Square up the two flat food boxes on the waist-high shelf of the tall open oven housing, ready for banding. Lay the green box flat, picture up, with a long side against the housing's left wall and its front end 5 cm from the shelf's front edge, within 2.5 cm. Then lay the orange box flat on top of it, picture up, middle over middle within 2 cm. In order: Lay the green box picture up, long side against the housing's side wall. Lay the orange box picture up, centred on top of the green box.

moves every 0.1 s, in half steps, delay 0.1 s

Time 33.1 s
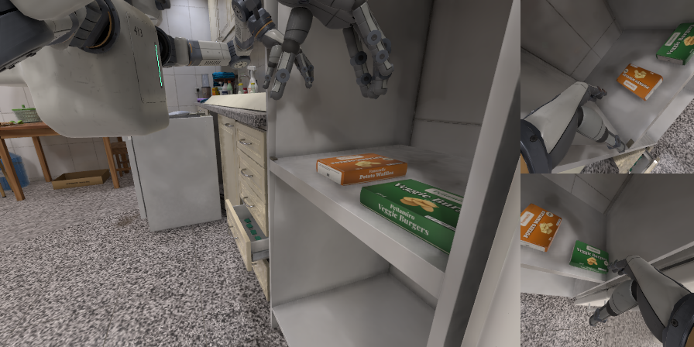C519 R519505326500600499600500495096t515488623i521606624m504606625r487607622l472604602e446490295 L518499422500600501400500505096t515512623i521394624m504394625r487393622l472396602e482470488

hold
Rt500499499i500502499
Rt500492497i500509496m500505498r500503499
Rt499485492i500518489m500514492r500509495l499505497
Rt500481488i500521486m500516489r500515490l499511492
Rt500484487m500514488r500516488l498517485
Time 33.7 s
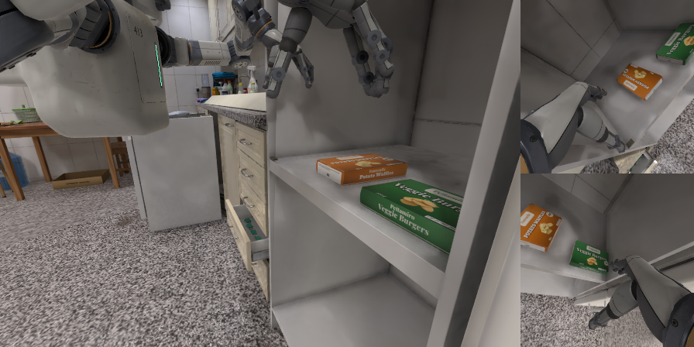C519 R519505326500600499600500495096t515480620i521614621m504612622r487610620l472606601e446490295 L518499422500600501400500505096t515512623i521394624m504394625r487393622l472396602e482470488

Rt500491492i500509492m500509492l499513488
Rt500496496m500508494r500508493
Rt500498497i500502497r500506495l499504495
Rt500499498l499503496
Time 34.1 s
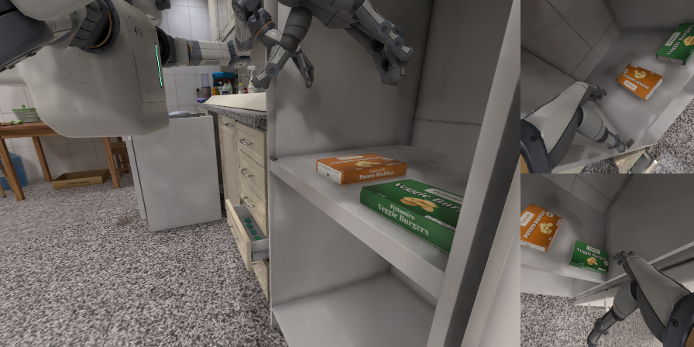C519 R519505326500600499600500495096t515465608i521629608m504628610r487627608l470622587e446490295 L518499422500600501400500505096t515512623i521394624m504394625r487393622l472396602e482470488

R498512501509496504500 L496508500501502502500
R494532506523490512500 L487518498500504504500
R491546512545486518500 L478530499500504509500
R489550520568488519500 L474538499500506512500
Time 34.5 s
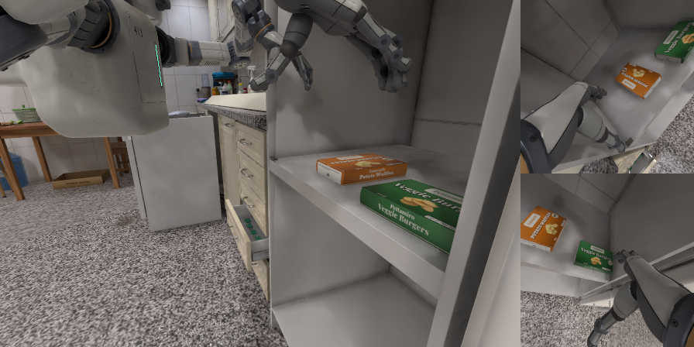C519 R518509327495600507600505499096t515464606i521630607m504631608r487631604l470623586e444491294 L517501421499600501400499506096t515512623i521394624m504394625r487393622l472396602e481470488

R496536525586500513500e465544506 L467548498501508513500
R508512526595516508500e471560519 L461554497502508515500
R519490521597530509500 L458562499504508519500
R529478514594540511500 L453568499502510520500
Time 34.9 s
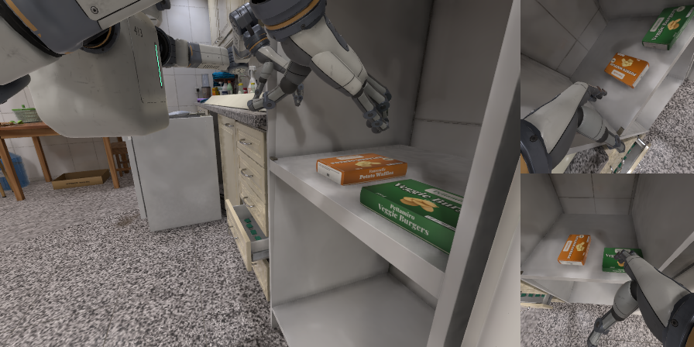C519 R517515334487577562599513505096t515464606i521630607m504631608r487631604l470623586e437500296 L509511421489599502401489511096t515512623i521394624m504394625r487393622l472396602e480475490

R536472507592544516500 L447574500502512520500
R538472501587544524500 L447574500504512519500
R539476496589544530500 L447576500504510519500
R540480493587542535500 L448574502505508518500
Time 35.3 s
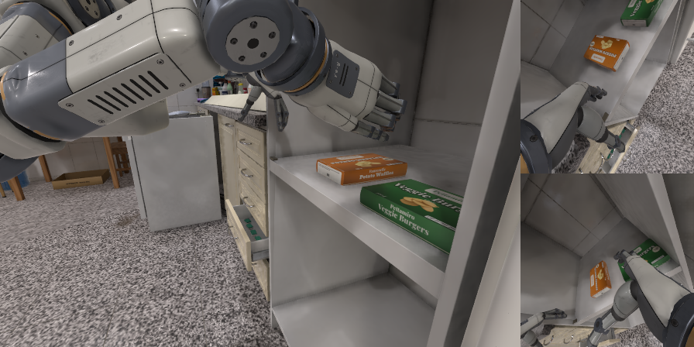C519 R525508338509518598595528486096t515464606i521630607m504631608r487631604l470623586e433512303 L498527421475597506405474519096t515512623i521394624m504394625r487393622l472396602e478482491

R537488493586538538500 L446574503505508518500
R536494491588534542500 L444574502504510516500e491526500
R536500491589528543500 L445572504503508514500e488528502
R535506494589526543500 L444572507503508514500e485534502
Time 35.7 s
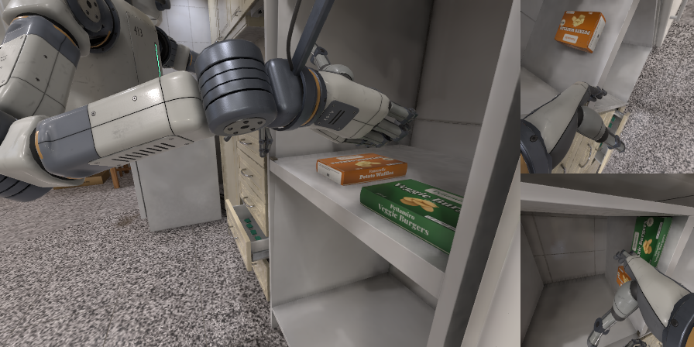C519 R535503335541463583577563490096t515464606i521630607m504631608r487631604l470623586e430520309 L485543422463592511411461524096t515512623i521394624m504394625r487393622l472396602e476489491

R536512498592522544500 L443574509503508514500
R536514498594520543500 L444574511505506513500
R536516502592518544500 L444572511504504511500
R538520506593516546500 L442572512503504510500
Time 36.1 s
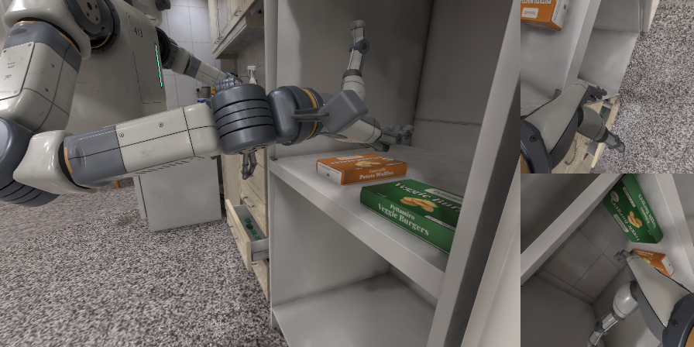C519 R544504333569438537555578528096t515464606i521630607m504631608r487631604l470623586e430522311 L472558424454587516417451527096t515512623i521394624m504394625r487393622l472396602e472497491

R535520510587514540500 L446566515502504508500
R533518509581514537500 L451560514503504505500
R532518507575514535500 L453556515503502505500
R536522507580516539500 L450560517
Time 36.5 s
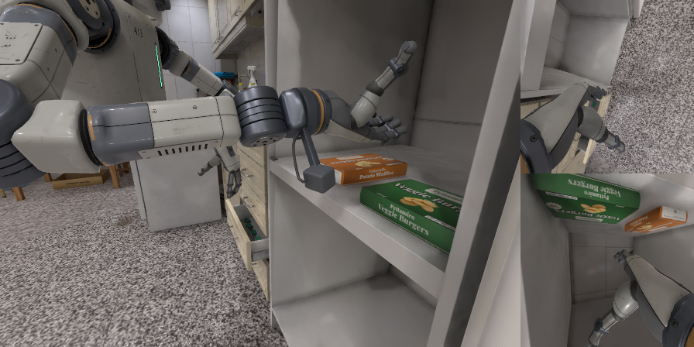C519 R552508334588453491540559570096t515464606i521630607m504631608r487631604l470623586e437510302 L460573427449584520421445529096t515512623i521394624m504394625r487393622l472396602e467504492

R544522512588516542500 L443564521502500503500e472520507
R546518513591520542500 L440566528e470518508
R549516513590524545500 L439566530500498500500
R549512509588528549500 L438564533499496498500
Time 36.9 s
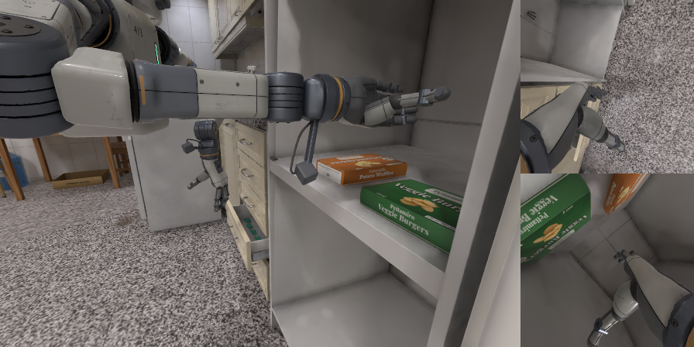C519 R562513334592496460540518590096t515464606i521630607m504631608r487631604l470623586e449500300 L448586431447582521423443528096t515512623i521394624m504394625r487393622l472396602e461509493

R546506504588532549500e561464523 L437560536498496497500
R541502495584536551500e559464526 L438558540498494492500
R531502489577538555500 L441554543496492489500
R518498487575540559500 L446548542498490488500
